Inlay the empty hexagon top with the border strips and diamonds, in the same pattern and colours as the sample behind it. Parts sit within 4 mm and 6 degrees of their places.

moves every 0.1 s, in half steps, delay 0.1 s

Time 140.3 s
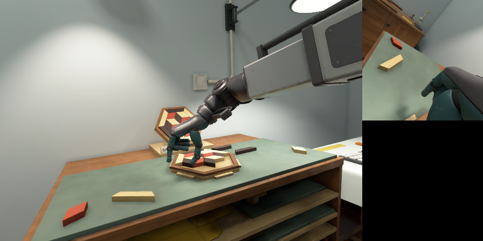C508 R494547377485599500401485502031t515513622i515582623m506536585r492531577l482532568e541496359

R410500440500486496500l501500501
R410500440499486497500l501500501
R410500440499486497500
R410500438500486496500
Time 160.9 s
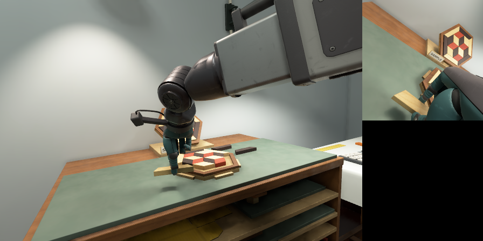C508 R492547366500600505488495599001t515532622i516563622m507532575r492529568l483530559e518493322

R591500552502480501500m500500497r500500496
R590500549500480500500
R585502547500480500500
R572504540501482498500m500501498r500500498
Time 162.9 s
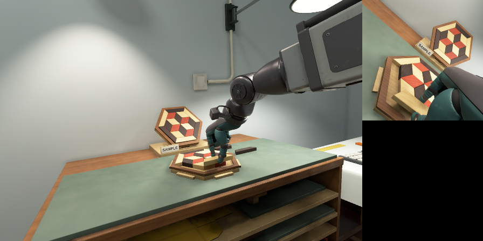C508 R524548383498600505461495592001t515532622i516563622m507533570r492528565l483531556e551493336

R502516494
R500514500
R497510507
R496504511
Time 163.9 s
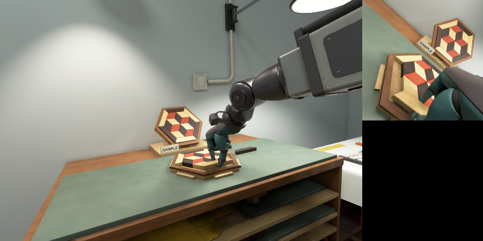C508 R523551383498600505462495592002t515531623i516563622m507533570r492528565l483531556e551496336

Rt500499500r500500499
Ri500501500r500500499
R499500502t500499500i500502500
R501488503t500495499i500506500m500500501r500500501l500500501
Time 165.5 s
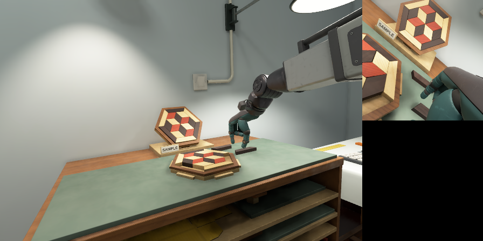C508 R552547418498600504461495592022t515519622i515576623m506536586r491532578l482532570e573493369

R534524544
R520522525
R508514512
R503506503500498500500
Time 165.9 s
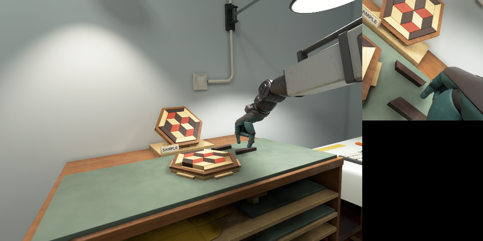C508 R560551428498600504461495592022t515519622i515576623m506536587r491532579l482532570e579497378

hold
hold
hold
R500516500t500504500i500497500
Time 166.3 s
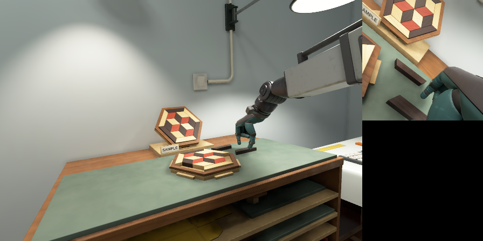C508 R560552428498600504460495592022t515519622i515576623m506536587r491532579l482532570e580498379

R500530500t500507500i500494500
R500528500t500510500i500491500
R498518499t500511500i500490500
R500508500t500511500i501491500
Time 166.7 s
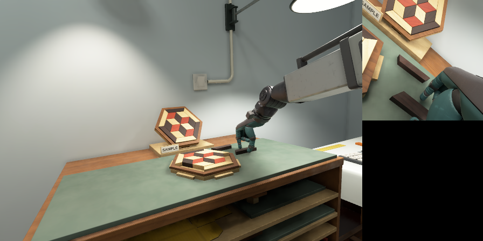C508 R560557428498600504460495592014t515525622i515571623m506536587r491532579l482532570e580501379

R499506502t500505500i500495500
Rt501507498i501496500m500499499r500499498l500500499
Rt501512496i501491498m500498496r500499496l501499497
Rt501515495i501489498l502499496
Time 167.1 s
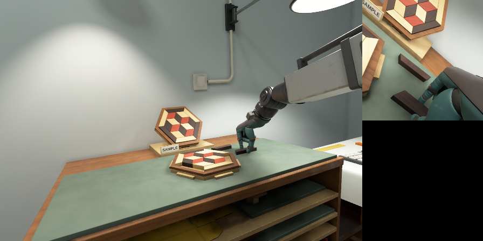C508 R560557428498600504460496592007t515528623i516564622m506536587r491531579l482532570e580501379

Rm500498496r500499496l502499496
R499496504502496501500t501515496i501490498m500498496r500499496l502500496
R497484501502492501500t501516495m500498496r500499496l501499496
R493464495502480501500i502490497m500499496r500499496l501499496
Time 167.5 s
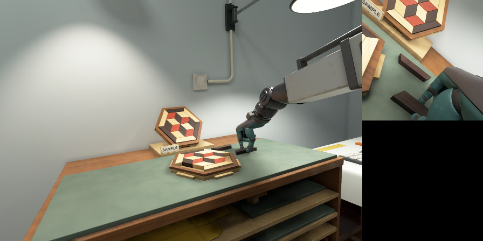C508 R560557428498600504459496591003t515530622i516561622m506534582r492530574l483531565e580501379

R487450484500468500500m500499496r500499496l501499496
R472460463500454500500i502488497m500499496r500499496
R458476444500444500500t502513496m500499496r500499496l500500498
R445492433500438500500m500499496r500499496l500501498
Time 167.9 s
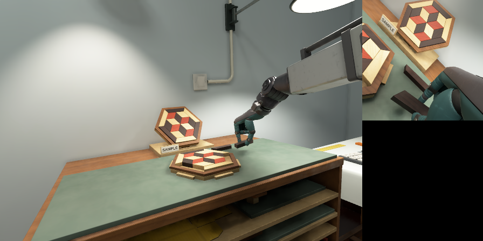C508 R557548424497600504440495580001t514531622i516563622m506532577r492529570l484530560e581494378

R441498427497438501500
R439500426497438501500m500500497r500500496l500501499
R443502428497440501500
R451504439497446501500
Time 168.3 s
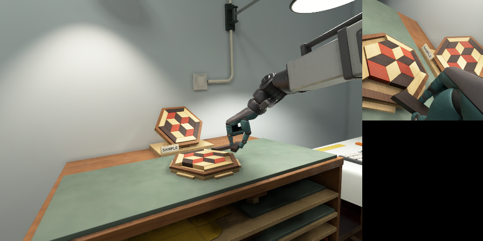C508 R545547409496600503412495547001t515531622i516563622m507531573r492528567l483531558e578493375

R462506455497456501500m500501498r500500497l501500500
R476506473497470501500
R488504487497482501500
R496502494
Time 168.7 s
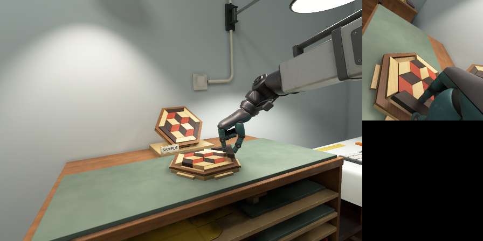C508 R537548399495600501402495517001t515531622i516563622m507532571r492528565l483531557e573494374

hold
R500502500500498500500
hold
R499500502500500500500
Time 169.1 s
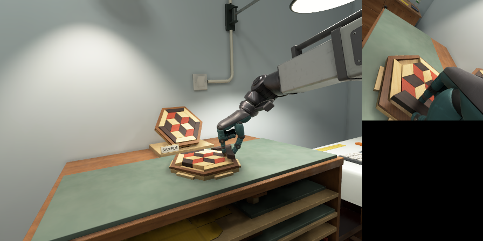C508 R536548398495600500401495513001t515531622i516563622m507533570r492528565l484531557e572494375

R499500502
R502506501500502500500
R506514500
R504516501500502500500
R499514502
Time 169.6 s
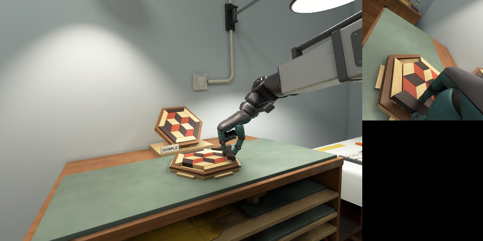C508 R537550398495600500401495513001t515531622i516563622m507533570r492528565l484531557e573495375

R495508502
R492504503
R490502503t503513496
R490502503
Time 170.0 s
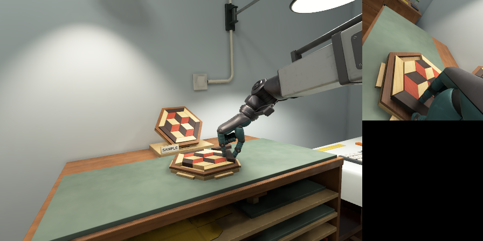C508 R536551398495600500401495514001t515531622i516562622m507533570r492528565l484531557e572497375

R492502503
hold
hold
R499502502t502511497i501491498
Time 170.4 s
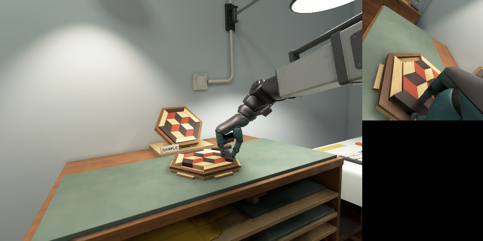C508 R535551399495600500401495514002t516530622i516562622m507533570r492528565l484531557e571497375

Rt500504499i500497499r500500499
Rt500499500i500501500r500500501l500500501
R500502500r499500500l499500500
Ri500501500r500500499l500500499
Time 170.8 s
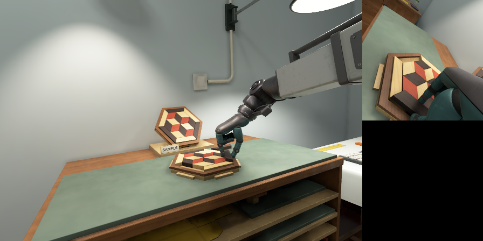C508 R535551399495600500401495514003t515529623i516562622m507533570r492528565l484531557e571497375

R501500503t500500499i500502500r500500499l501500500
R500488504500502500500t500497500i499504501l501500500
R500476511500508500500t500493500i499508501m500500504r500500503l500500502
R504478532500518500500t500491500i499510501m500501505l499500509
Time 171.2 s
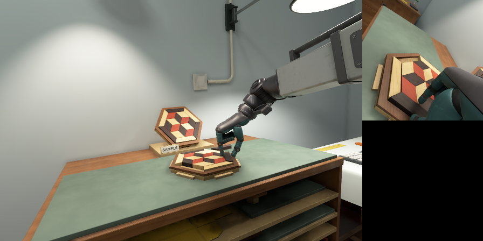C508 R535550399495600500401495515007t515527622i516566623m507533570r492528565l483531556e572496375

R507490557500530500500i500509500m500502511r499502507l499500507
R509496579500544500500m500502507r499501506l499501510
R510498592500554500500r499501505
R513500598500558500500m500501503r500501503l500502504
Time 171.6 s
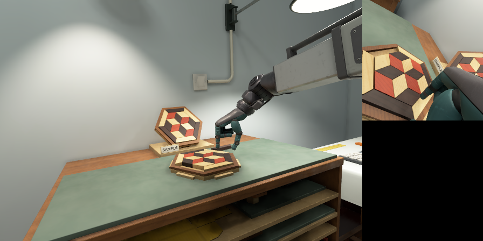C508 R537547412495600501408495540021t515519622i515576623m507534580r492529573l482531565e572494379

R513500598501558498500m500501503r500501503l501501502
R512502595503558499500l500501502
R511506591503558499500m500501503r500501502l500501503
R508516572503550499500m500501504r500501502
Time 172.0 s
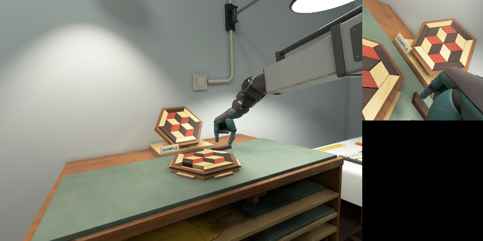C508 R540548432496600502432496573022t515519622i515576623m507535583r492530577l482532568e569494388

R504522553503540499500
R503520531503528499500
R501512513502518501500
R500506504
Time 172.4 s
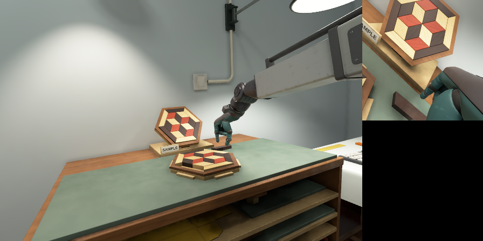C508 R541552442497600504453495588022t515519622i515576623m507536586r492531578l482533570e565497394

hold
R500502500501500498500
hold
hold
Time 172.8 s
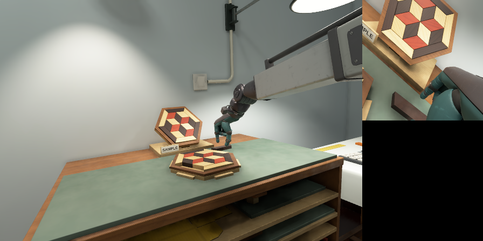C508 R541552442498600504455495589022t515519622i515576623m507536586r492531578l482533570e564498393

hold
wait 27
R499516502500502500500t500503500i500490500
R499530502t500506500i500488499
R500528500t499509500i500489499
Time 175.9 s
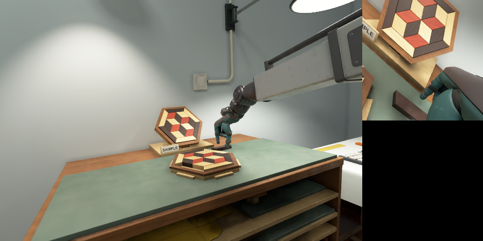C508 R541553442498600504456495590021t515519622i515574623m507536586r492531578l482533570e564499393

R500516500t499511500i500494499
R500508500t500511500
Rt500511500i500499500
Rt500507499i500501500
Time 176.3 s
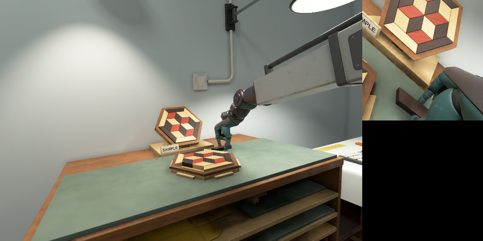C508 R541557442498600504456495590007t515527623i516563622m507536586r492531578l482533570e564502393

Rt500509498
Rt500508498i500499500
R499506504
R499498504500498500500i500496500
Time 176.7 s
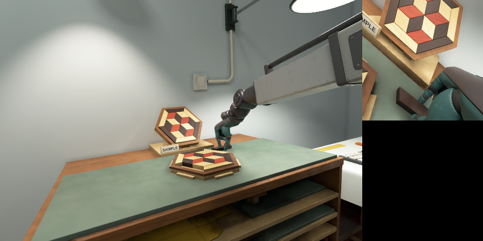C508 R541557441498600504456496590007t515528623i516564622m507536586r492531578l482533570e564502393

R499486504500492500500t500504499i500502500
R504464495502478501500t501506498i501496499r500500499
R509448482502464501500t501510496i501491498m500499496r500499496l501499497
R519458458499450502500t502513496i502486497m500498496l502499496
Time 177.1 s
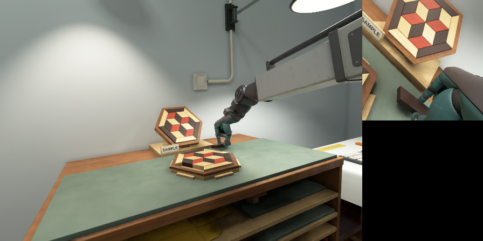C508 R542552441498600504447495584004t515532622i516565623m507536586r492531578l482533570e565499394

R528476436497440501500t501512496m500498496r500499496
R534490421499434502500m500498496r500499496l502500496
R536498415500432500500m500498496r500499496l501499496
R536504415498432499500m500499496r500499496
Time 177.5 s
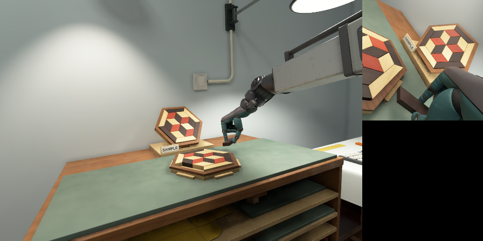C508 R546547429496600503420495559002t515532622i516564622m507534582r492530574l483532566e577494390

R535510419497434501500m500499496r500499496l501499496
R527520438497442501500m500499496r500499496l501500496
R519528458497452501500m500499496r500499496
R510526476496468499500m500499496r500499496l500500497
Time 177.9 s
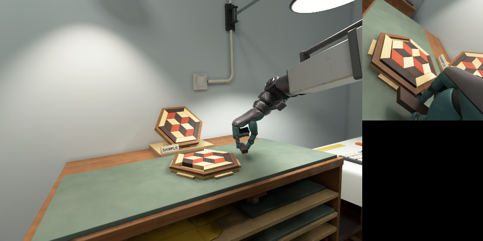C508 R554550412495600502401494513001t515532622i516564622m507532576r492529569l484531560e586495387

R504516489496480499500m500499496r500500496
R501506496
Rm500500497r500500497
hold
